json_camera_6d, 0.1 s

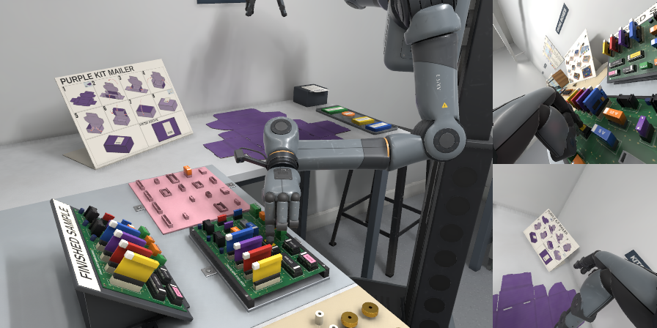R 65 -499 1380, 0 91 40, -96 -12 26, 96, tips 17 -13 122, 29 106 123, 6 107 125, -18 107 121. L 51 137 782, -3 100 -1, -1 1 100, 0, tips 23 -43 81, 24 -48 124, 6 -44 75, -13 -40 67. Base. Camera 1342, 0 -91 -41
{"right": {"position": [0.065, -0.499, 1.380], "rotation": [-0.280, 0.387, -0.879, -0.960, -0.116, 0.255], "gripper": 0.096, "thumb": [0.017, -0.013, 0.122], "index": [0.029, 0.106, 0.123], "middle": [0.006, 0.107, 0.125], "ring": [-0.018, 0.107, 0.121]}, "left": {"position": [0.051, 0.137, 0.782], "rotation": [-1.000, -0.031, -0.006, -0.006, 0.005, 1.000], "gripper": 0.000, "thumb": [0.023, -0.043, 0.081], "index": [0.024, -0.048, 0.124], "middle": [0.006, -0.044, 0.075], "ring": [-0.013, -0.040, 0.067]}, "base": [0.000, 0.000, 0.000]}

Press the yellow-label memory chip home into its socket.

{"right": {"position": [0.064, -0.498, 1.378], "rotation": [-0.280, 0.389, -0.878, -0.960, -0.115, 0.256], "gripper": 0.096, "thumb": [0.017, -0.013, 0.122], "index": [0.029, 0.106, 0.124], "middle": [0.006, 0.107, 0.125], "ring": [-0.018, 0.107, 0.121]}, "left": {"position": [0.051, 0.151, 0.788], "rotation": [-1.000, -0.022, -0.001, -0.001, -0.005, 1.000], "gripper": 0.000, "thumb": [0.023, -0.044, 0.081], "index": [0.023, -0.047, 0.124], "middle": [0.006, -0.044, 0.075], "ring": [-0.013, -0.040, 0.067]}, "base": [0.000, 0.000, 0.000]}
